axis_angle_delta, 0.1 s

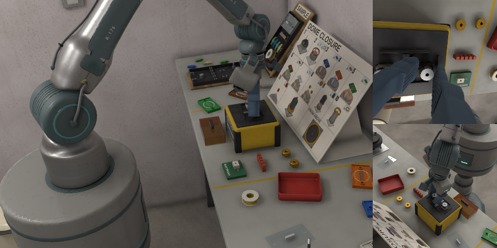R 555 69 118, -10 -18 -98, -44 -87 21, 27. Camera 40 -938 806, 24 81 -53, 93 -35 -10

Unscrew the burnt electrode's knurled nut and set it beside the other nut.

position: -0.5 0.5 0.0; rotation: 0.00 0.00 -1.00 31.2
